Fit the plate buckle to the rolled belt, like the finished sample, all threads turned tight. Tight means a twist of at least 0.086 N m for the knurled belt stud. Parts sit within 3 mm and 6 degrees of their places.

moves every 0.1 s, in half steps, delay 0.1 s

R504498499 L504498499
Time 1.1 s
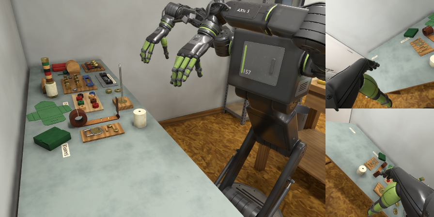C527 R499569515499600500422499438096t515488623i521606624m504606625r487607622l472604602e555533596 L526562432500600500578500563096t515512623i521394624m504394625r487393622l472396602e593519387

B501501504
B503503514
B506505528
B509508541
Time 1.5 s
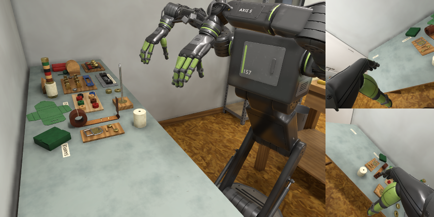C527 R498569509499600499425499434096t515488623i521606624m504606625r487607622l472604602e550533592 L529562427500600500575500566096t515512623i521394624m504394625r487393622l472396602e597519384

R500498494 L500500494 B511510552
B513512562
B514514569
B515515573
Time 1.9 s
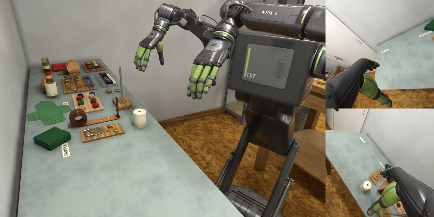C527 R495569479499600499438499422096t515488623i521606624m504606625r487607622l472604602e531533570 L540562404500600500562500579096t515512623i521394624m504394625r487393622l472396602e615519374

B515515574
B515514572
B514513567
B512512562
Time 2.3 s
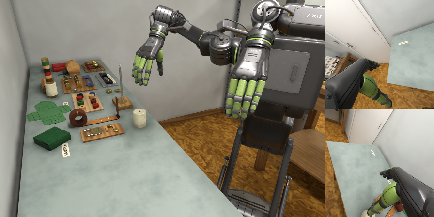C527 R499569439500600500458499409096t515488623i521606624m504606625r487607622l472604602e514533540 L561562377500600500541500591096t515512623i521394624m504394625r487393622l472396602e639519367

B510511552
B509508541
B506505527
B503503515
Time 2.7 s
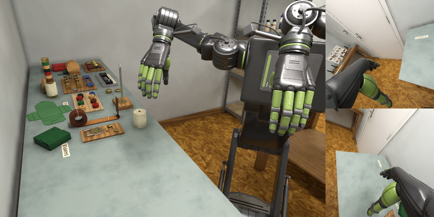C527 R505568422499600500468499405096t515488623i521606624m504606625r487607622l472604602e508533521 L573562367500600500531500595096t515512623i521394624m504394625r487393622l472396602e653519366

hold
hold
hold
hold
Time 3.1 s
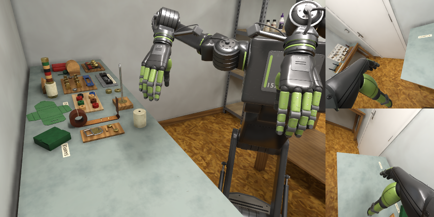C527 R505569422500600499469499405096t515488623i521606624m504606625r487607622l472604602e507533520 L573562367500600500530500595096t515512623i521394624m504394625r487393622l472396602e654519366

hold
L504498499
Ri499500500m500491500r500498500
Ri497500500m500470494r500475500l501490505
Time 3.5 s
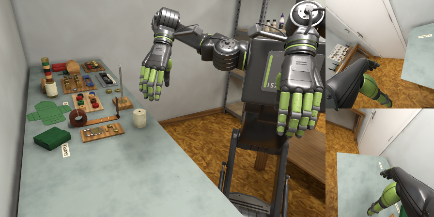C527 R505569421500600499469499405096t515488623i521606624m504604625r487606622l472604602e507533520 L574562367500600500530500595096t515512623i521394624m504394625r487393622l472396602e654519366

Ri495500500m501448474r501445484l504460505
Ri495500500m502450454r502442458l507438483
Rm502471458r502463446l506449456
Rr501488463l503477457
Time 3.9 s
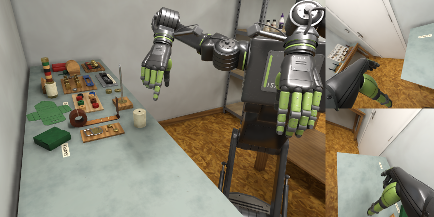C527 R505569421500600499469499405072t515488623i515605624m506544579r489540574l479538575e507533520 L573562367500600500530500595096t515512623i521394624m504394625r487393622l472396602e654519366

Rl500498474
Rm500500498r500501497l500500494
Rm500500499r501500499l501500498
R501498502t500503501i500494501l501501498
R490506507500508500500t500512501i500483498
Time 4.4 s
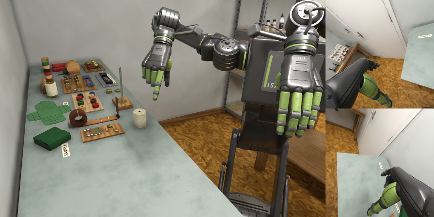C527 R505569421500600499469499405072t515488623i515605624m506544575r490540567l479538562e507533520 L573562367500600500530500595096t515512623i521394624m504394625r487393622l472396602e654519366

R474516517500518500500i500484497
R455528525500532500500t500511500i500487490
R437538533501546502500t500509496
R427546540501560502500t500508494i500497495
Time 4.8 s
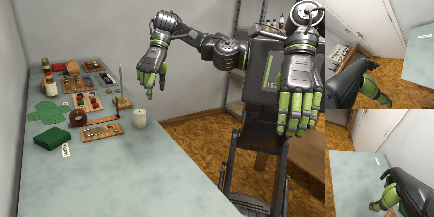C527 R495575426500600500448500415045t515503624i515584616m506544575r491540566l479539560e512530523 L573562367500600500530500595096t515512623i521394624m504394625r487393622l472396602e654519366

R423550541500570500500t500505493
R422548540501576502500t500502494e494486487
R424546539501578502500t500502500i500497500e480496477
R426546536501578502500t499500500i499500500e469504470
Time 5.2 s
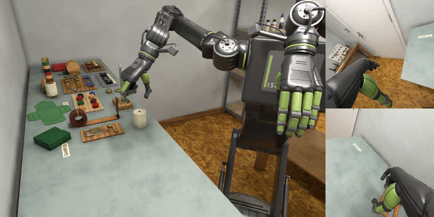C527 R477586435500600500411500455039t516509617i515583615m506544575r491540566l479539560e512526522 L573562367500600500530500595096t515512623i521394624m504394625r487393622l472396602e654519366

R426544536501578502500t500501497i500501500e463510462
R428544538501578502500t500501496e459518456
R428544538503580501500e454528456
R426544538503578501500
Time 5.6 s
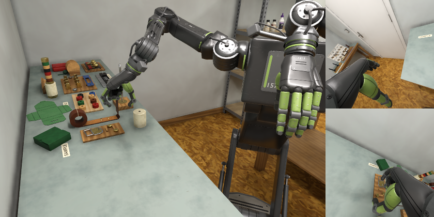C527 R461596443500600500401500512038t515510614i515583615m506544575r491540566l479539560e503530513 L573562367500600500530500595096t515512623i521394624m504394625r487393622l472396602e654519366

R422544540501578502500
R421546542501576502500
R420548540503572501500
R432554537503564501500
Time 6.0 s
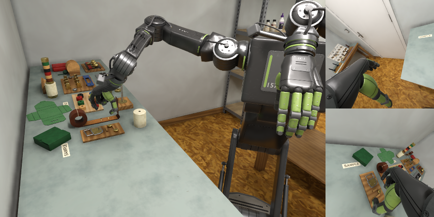C527 R445605451500600500419500558038t515510614i515583615m506544575r491540566l479539560e495539503 L573562367500600500530500595096t515512623i521394624m504394625r487393622l472396602e654519366

R448562529500552500500
R468558519501534502500
R488546508501514502500
R501524502
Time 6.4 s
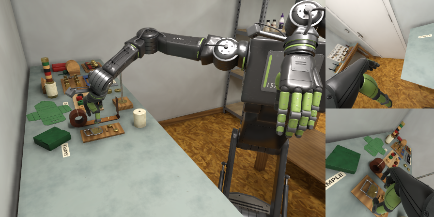C527 R434620456500600500442500582038t515510614i515583615m506544575r491540566l479539560e491548496 L573562367500600500530500595096t515512623i521394624m504394625r487393622l472396602e654519366

hold
R503498501
hold
hold
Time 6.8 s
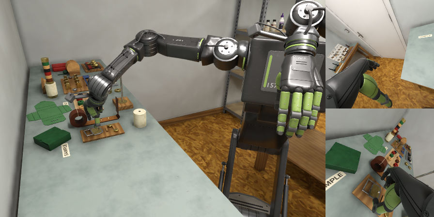C527 R435621456500600500442500582038t515510614i515583615m506544575r491540566l479539560e491548495 L574562367500600500530500595096t515512623i521394624m504394625r487393622l472396602e654519366

hold
R504496501
R505494503
R505494503
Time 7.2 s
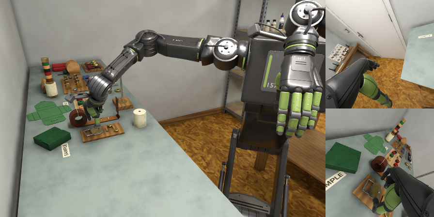C527 R435620456500600500442500582038t515510614i515583615m506544575r491540566l479539560e491548495 L573562367500600500530500595096t515512623i521394624m504394625r487393622l472396602e654519366

hold
hold
R501506504500502500500
R499516504
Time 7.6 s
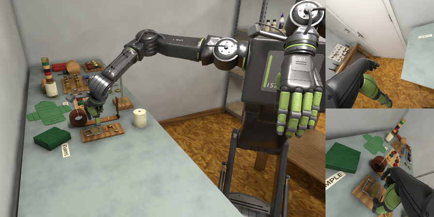C527 R435621456500600500443500582038t515510614i515583615m506544575r491540566l479539560e491548495 L573562367500600500530500595096t515512623i521394624m504394625r487393622l472396602e654519366

R499526504
R499534504500502500500
R501534504
R501528502
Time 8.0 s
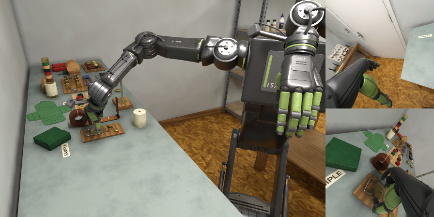C527 R434628457500600500444500583038t515510614i515583615m506544575r491540566l479539560e490550493 L573562367500600500530500595096t515512623i521394624m504394625r487393622l472396602e654519366

R503518501
R504512501
R503504501
hold
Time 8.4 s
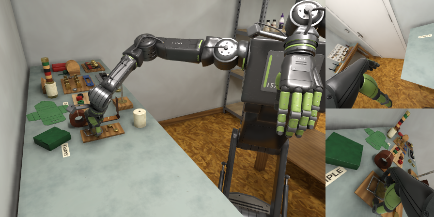C527 R434631457500600500444500583038t515510614i515584615m506544575r491540566l479539560e490552493 L574562367500600500530500595096t515512623i521394624m504394625r487393622l472396602e654519366

hold
hold
R503506501t501505494i501495493
R503510501
R503510501t501505495i501495495
